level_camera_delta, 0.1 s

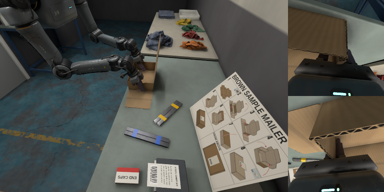R -7 595 700, 44 90 -5, 12 -1 99, 7. L 3 592 957, 47 88 -6, 11 1 99, 40. Base. Camera 1394, 0 69 73, 100 0 0

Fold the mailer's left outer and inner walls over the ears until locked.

R492514501499500500494 L496509502500501496500 B500500500
